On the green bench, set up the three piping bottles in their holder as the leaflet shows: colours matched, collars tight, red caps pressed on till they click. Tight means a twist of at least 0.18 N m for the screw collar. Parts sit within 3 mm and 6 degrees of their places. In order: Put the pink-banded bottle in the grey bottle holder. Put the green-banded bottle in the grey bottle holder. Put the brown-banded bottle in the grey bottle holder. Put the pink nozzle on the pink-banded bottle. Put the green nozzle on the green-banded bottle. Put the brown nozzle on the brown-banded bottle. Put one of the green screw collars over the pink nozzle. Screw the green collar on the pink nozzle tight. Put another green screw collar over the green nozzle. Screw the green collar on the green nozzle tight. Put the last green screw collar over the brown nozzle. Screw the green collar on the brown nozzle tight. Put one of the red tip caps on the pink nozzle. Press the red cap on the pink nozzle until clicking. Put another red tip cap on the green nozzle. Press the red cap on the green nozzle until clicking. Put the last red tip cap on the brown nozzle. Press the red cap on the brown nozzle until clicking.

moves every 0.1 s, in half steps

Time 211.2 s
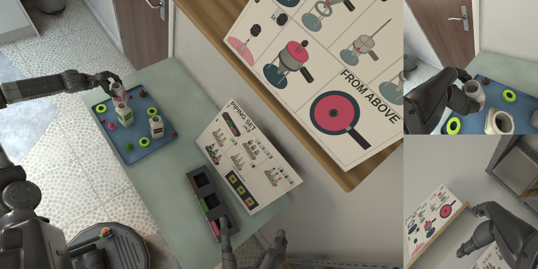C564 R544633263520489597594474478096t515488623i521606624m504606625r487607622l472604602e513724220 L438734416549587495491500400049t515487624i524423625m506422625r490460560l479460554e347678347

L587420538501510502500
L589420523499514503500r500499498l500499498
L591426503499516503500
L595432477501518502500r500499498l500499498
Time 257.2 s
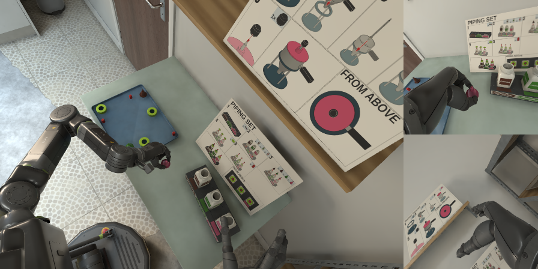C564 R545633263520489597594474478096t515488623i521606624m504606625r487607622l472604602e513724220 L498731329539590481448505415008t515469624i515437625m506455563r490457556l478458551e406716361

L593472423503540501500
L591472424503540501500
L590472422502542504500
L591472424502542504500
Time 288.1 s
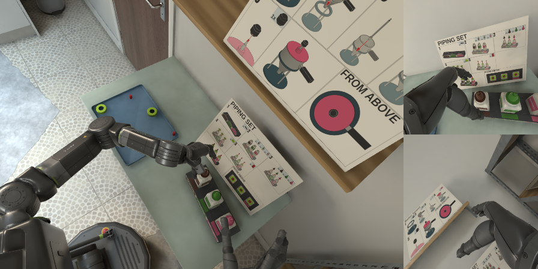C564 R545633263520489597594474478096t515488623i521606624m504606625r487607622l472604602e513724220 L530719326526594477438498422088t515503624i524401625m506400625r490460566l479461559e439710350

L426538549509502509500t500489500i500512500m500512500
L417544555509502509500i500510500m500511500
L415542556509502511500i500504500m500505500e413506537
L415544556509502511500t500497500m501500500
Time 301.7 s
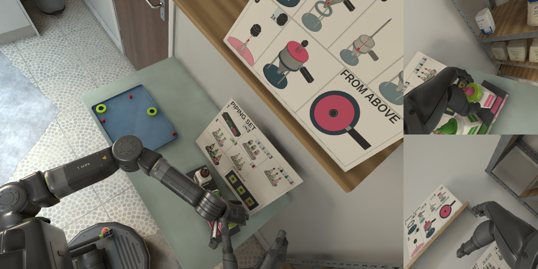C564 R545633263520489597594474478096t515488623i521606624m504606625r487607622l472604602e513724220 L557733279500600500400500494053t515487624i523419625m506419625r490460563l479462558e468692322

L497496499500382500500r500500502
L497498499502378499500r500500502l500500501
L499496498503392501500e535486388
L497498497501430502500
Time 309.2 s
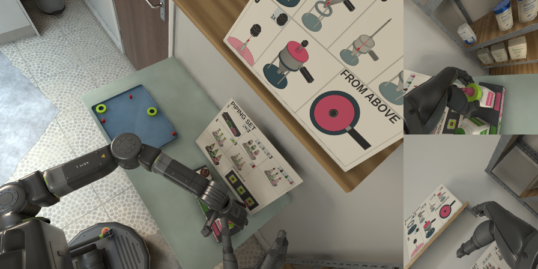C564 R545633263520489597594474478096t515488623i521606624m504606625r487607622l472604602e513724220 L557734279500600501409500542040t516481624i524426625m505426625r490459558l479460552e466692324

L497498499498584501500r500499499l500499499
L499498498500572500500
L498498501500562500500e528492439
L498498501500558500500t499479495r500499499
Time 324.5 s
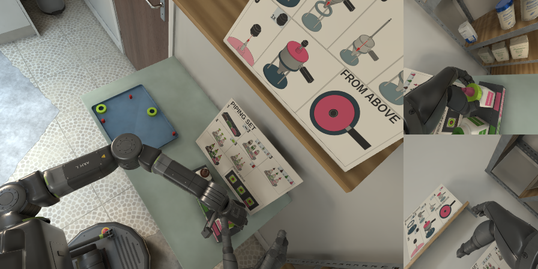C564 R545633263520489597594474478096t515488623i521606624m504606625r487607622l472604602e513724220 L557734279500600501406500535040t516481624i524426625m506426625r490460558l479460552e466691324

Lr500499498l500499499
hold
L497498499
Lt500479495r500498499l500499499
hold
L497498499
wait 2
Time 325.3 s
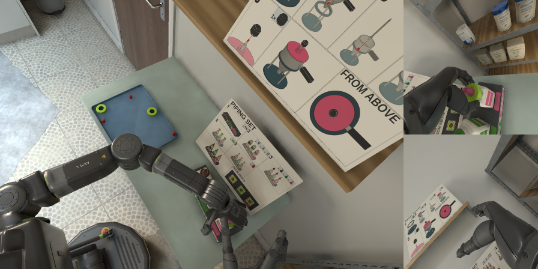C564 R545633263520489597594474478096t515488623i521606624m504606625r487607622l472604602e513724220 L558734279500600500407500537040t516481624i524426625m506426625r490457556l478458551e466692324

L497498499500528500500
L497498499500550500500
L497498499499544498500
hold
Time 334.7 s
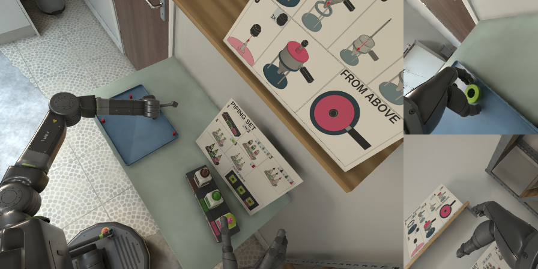C564 R545633263520489597594474478096t515488623i521606624m504606625r487607622l472604602e513724220 L474766409499600500527500404061t515492624i524416626m507415626r490460566l479461560e406700364

hold
Lt500495500i500505500m500505500
Lt500496500i500505500m500505500
Lt500496500i500505500m500506500
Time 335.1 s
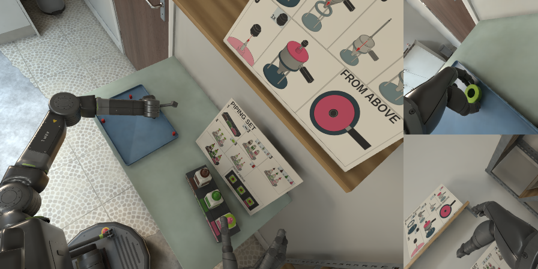C564 R545633263520489597594474478096t515488623i521606624m504606625r487607622l472604602e513724220 L474766409499600500527500404048t515485624i524423626m507422626r490460566l479461560e406700364

Lt500496500i500506500m500506500
Lt500496500i500506500m500506500
Lt500501500i500506500m500501500
Lt500499500i500501500m500502500
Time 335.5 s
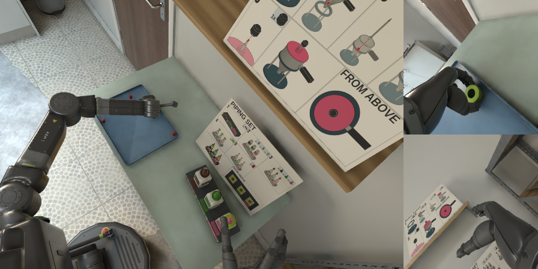C564 R545633263520489597594474478096t515488623i521606624m504606625r487607622l472604602e513724220 L473766409499600500527500404043t515485625i524428626m507426626r490460566l479461560e406700364

Lt500490499i499503499m500505498r500500499l500499499
Lt501481497i499506498m499508497r500500497l501500497
Lt501476495i499510497m499511496l501500497
L501480497i499510498r500500497l501500497
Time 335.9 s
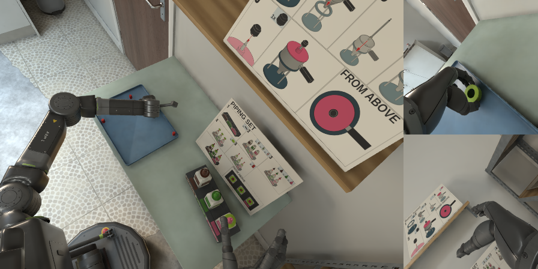C564 R545633263520489597594474478096t515488623i521606624m504606625r487607622l472604602e513724220 L473766409499600500527500404040t515483624i524429625m506427625r490460564l479461557e406700364

L500452496499504498500i499511498m500512497r500500497l501500497
L510424482501512497500r500500497e485470505
L522412462500520496500r500500497l500500498e482464504
L539416436498526496500
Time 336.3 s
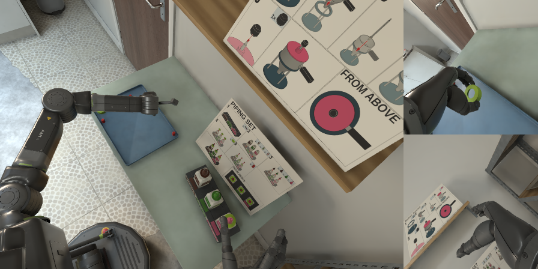C564 R545633263520489597594474478096t515488623i521606624m504606625r487607622l472604602e513724220 L476753405502600500518500402040t515483624i524429625m506427625r490460560l479461554e403695364

L552426420498528496500r500499497l500499498
L559442408499528498500
L563452401499528498500
L561456402498528496500r499499498l500499499e537480494
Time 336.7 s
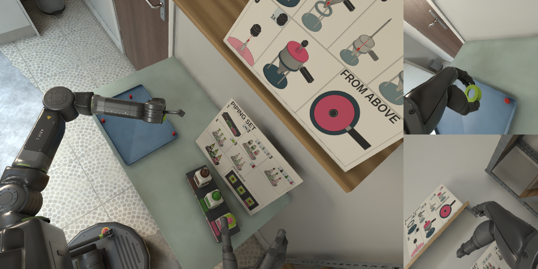C564 R545633263520489597594474478096t515488623i521606624m504606625r487607622l472604602e513724220 L488742388503600499500499400040t515483624i524429625m506427625r491459558l479460552e406692364

L563456401498528496500
L563456401498528496500
L562456400498530496500t502477495r500498499l500499499
L563456401498530496500
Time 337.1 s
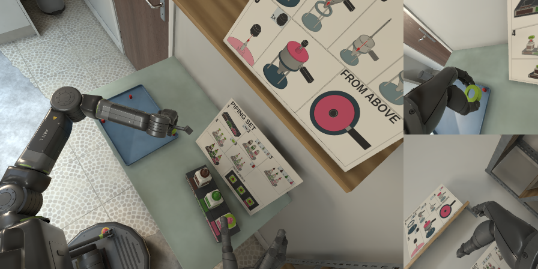C564 R545633263520489597594474478096t515488623i521606624m504606625r487607622l472604602e513724220 L500734369505600497480498402040t515483624i524429625m506427625r490458556l478459551e414688362

L563456401498528496500e556482483
L563456401498528496500e561480479
L562456400498528496500e560480477
L563454401498528496500e560480473
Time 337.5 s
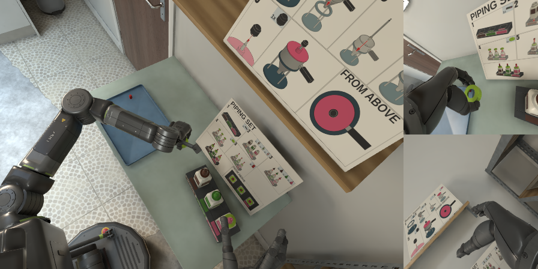C564 R545633263520489597594474478096t515488623i521606624m504606625r487607622l472604602e513724220 L513726351507600496462498407040t515483624i524429625m506427625r490457556l478458551e425685359

L562458400498528496500e561480470
L562456404498528496500e560480467
L561458402498530496500e563478460
L561456402498530496500
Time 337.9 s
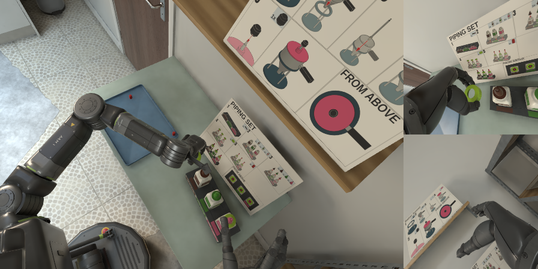C564 R545633263520489597594474478096t515488623i521606624m504606625r487607622l472604602e513724220 L525718332507599493445498416040t515483624i524429625m506427625r490457556l478458551e437681352

L562458400498528496500
L563458401498528496500
L565458401498528496500
L561468407499528494500e553484448
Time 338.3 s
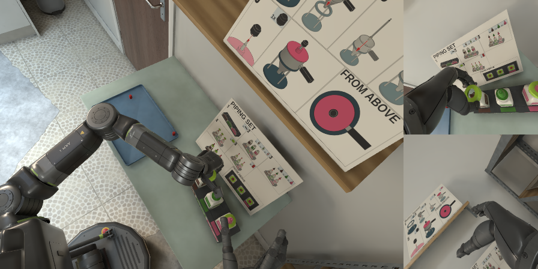C564 R545633263520489597594474478096t515488623i521606624m504606625r487607622l472604602e513724220 L538711313507599491430498428040t515483624i524429625m506427625r490457556l478458551e449678343

L554486414500524496500e546492451
L542510433498522496500e535508465
L526536455498518496500e524520480
L512544479498512496500
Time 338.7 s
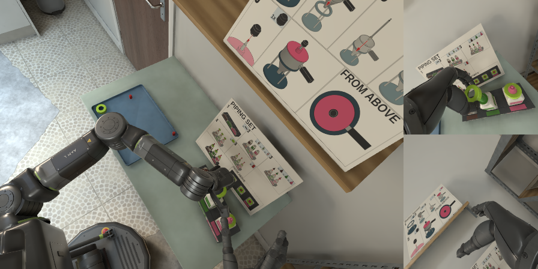C564 R545633263520489597594474478096t515488623i521606624m504606625r487607622l472604602e513724220 L546714301508599489421500439040t515483624i524429625m506427625r490457556l478458551e457678335

hold
L497506499
hold
hold
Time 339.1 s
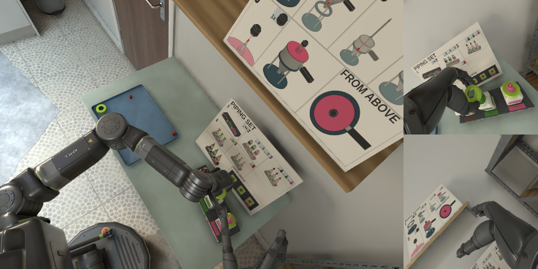C564 R545633263520489597594474478096t515488623i521606624m504606625r487607622l472604602e513724220 L546717301509599489420500440040t515483624i524429625m506427625r490457556l478458551e457680336

hold
hold
L496498502
hold
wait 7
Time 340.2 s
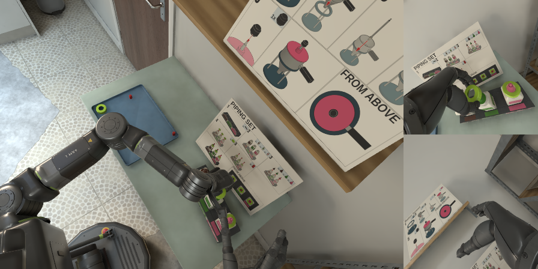C564 R545633263520489597594474478096t515488623i521606624m504606625r487607622l472604602e513724220 L546717301509599489420500440040t515483624i524429625m506427625r490457556l478458551e456680336

L500516500
L502534499
L500552500
L498554501
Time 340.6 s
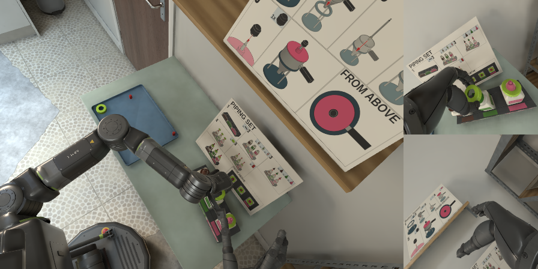C564 R545633263520489597594474478096t515488623i521606624m504606625r487607622l472604602e513724220 L547724301509599489420500440040t515483624i524429625m506427625r490457556l478458551e457683336

L496548502
L496536502
L496522500
L497514499
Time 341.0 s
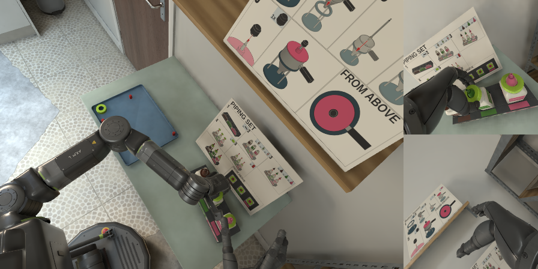C564 R545633263520489597594474478096t515488623i521606624m504606625r487607622l472604602e513724220 L546731302509599489420500440040t515483624i524429625m506427625r490457556l478458551e456687337

L500506496
L502502495503500501500
L503500492507500506500
L502500495513500509500
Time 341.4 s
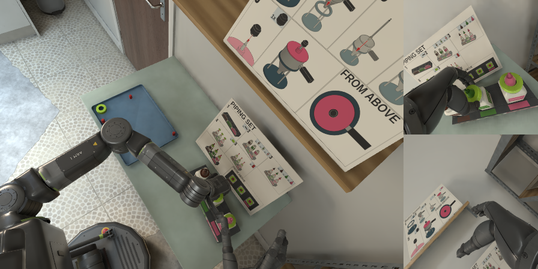C564 R545633263520489597594474478096t515488623i521606624m504606625r487607622l472604602e513724220 L547732301507599491420500440040t515483624i524429625m506427625r490457556l478458551e458688336

L500500496517500512500
L499500498516500510500
L497502499510500508500
L496504502
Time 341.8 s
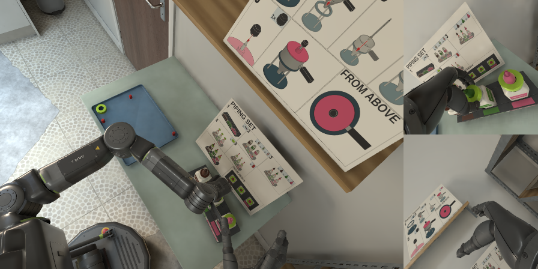C564 R545633263520489597594474478096t515488623i521606624m504606625r487607622l472604602e513724220 L547732301500600500420500440040t516483624i524429625m506427625r490457556l478458551e461686332

hold
hold
L497504499500542500500e479502527
L497504499500586500500
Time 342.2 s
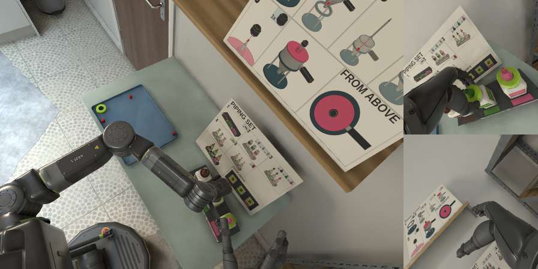C564 R545633263520488597594474478096t515488623i521606624m504606625r487607622l472604602e513724220 L547733301500600501412500453040t516483624i524429625m506427625r490457556l478458551e460686333

L494502501500610500500
L494502501500612500500t500477495m500511497e462522543
L496504500497608499500
L497502499497602499500
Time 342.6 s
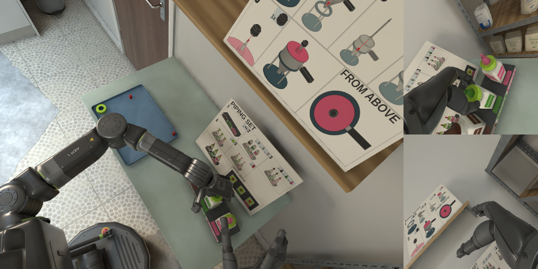C564 R545633263520489597594474478096t515488623i521606624m504606625r487607622l472604602e513724220 L546733300500600501403500523040t516483624i524429625m507427625r490457556l478458551e453689341

L496502500497598499500
L496502500500596500500e523528474
L496504502500598500500
L496502502500594500500
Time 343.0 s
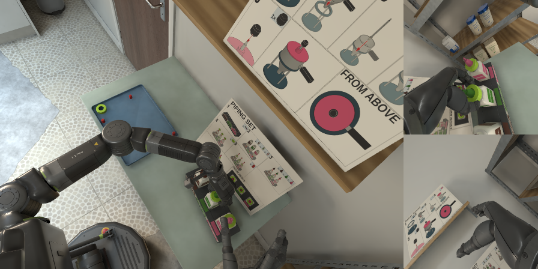C564 R545633263520489597594474478096t515488623i521606624m504606625r487607622l472604602e513724220 L546733301500600501436499576040t516483624i524429625m507427625r490457556l478458551e457694337

L496504502500592500500
L496504502500572500500
L497502499500540500500
L496502502500514500500
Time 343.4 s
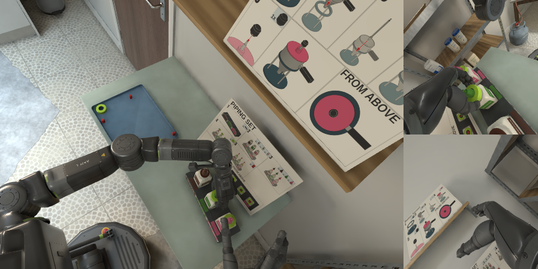C564 R545633263520489597594474478096t515488623i521606624m504606625r487607622l472604602e513724220 L546733300500600500470500595040t516483624i524429625m507427625r490457556l478458551e466694325

hold
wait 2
L498502501t499483497i499508498m500508498
Lt500494499i500503499m500503499
Lt500501500i500499500m500499500
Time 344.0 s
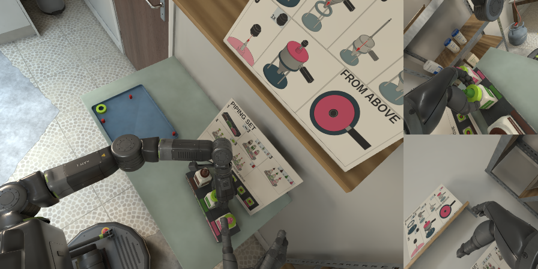C564 R545633263520489597594474478096t515488623i521606624m504606625r487607622l472604602e513724220 L546733300500600500471500596041t516483624i524428625m507426625r490457556l478458551e466694324

L498502501500496500500t500501500i500499500m500499500
L499502503500470500500t500502500i500498500m500498500
L498502501500438500500t500502500i500498500m500498500e456508568
L496500502500418500500t500505500i500493500m500493500r500501501l500501501
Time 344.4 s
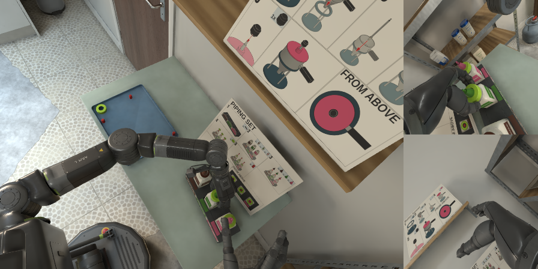C564 R545633263520489597594474478096t515488623i521606624m504606625r487607622l472604602e513724220 L546733301500600501448499585046t516486624i524425625m507424626r490457556l478458551e462695330

L496496500499410498500t499503500m500495500r500501502
L499496498499406498500t499501500r500502506l501502505
L500496496499404498500t499499500i499498500r500501504l501501504
L500496496497404499500
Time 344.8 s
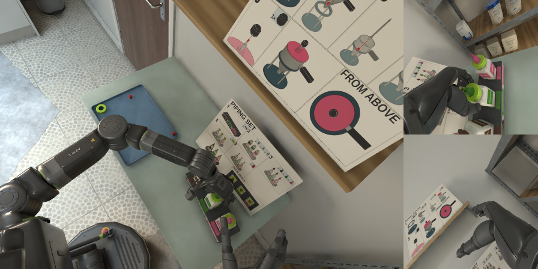C564 R545633263520489597594474478096t515488623i521606624m504606625r487607622l472604602e513724220 L546733301500600501408500539053t515488624i524420625m507419626r490459561l479460555e453692341

L499496498497402499500t500499500m499500500r500502503l500500502
L500498500498398501500r500502503
L502498499500396500500r500501503l500500502
L502498499500388500500r500500502l500500502
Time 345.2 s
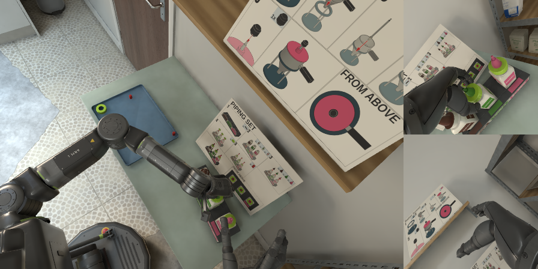C564 R545633263520489597594474478096t515488623i521606624m504606625r487607622l472604602e513724220 L546733301500600500404500473053t515487624i523419625m506419626r490461564l478460557e455686339

L500498500500380500500e556478429
L500496500500376500500r500499501l500500502
L498496501503374501500r500499501
L498498501501376502500
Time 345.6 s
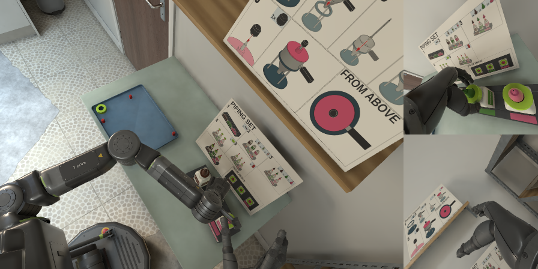C564 R545633263520489597594474478096t515488623i521606624m504606625r487607622l472604602e513724220 L547733301501600500454500411053t515487624i523419625m506419626r490460566l478460559e466684324

L496498500501380502500e555510379
L494500501501402502500l501501500
L493498499501444502500
hold
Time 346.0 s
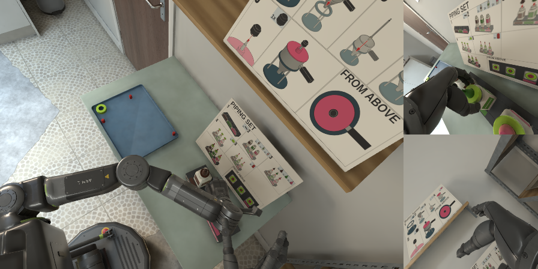C564 R545633262520488597594474478096t515488623i521606624m504606625r487607622l472604602e513724220 L547733301500600500506500400053t515487624i523419625m506419626r490460566l479461560e474685305

L496498500
hold
Lt500498500i500502500m500503500
Lt500495500i500505500m500505500
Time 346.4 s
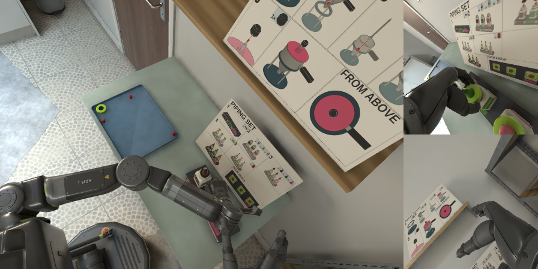C564 R545633263520489597594474478096t515488623i521606624m504606625r487607622l472604602e513724220 L547733301500600500506500400051t515486624i523420625m506421626r490460566l479461560e474686305

Lt500495500m500505500
Lt500495500i500505500m500506500
Lt500496500i500505500m500506500
Lt500501500i500505500m500500499
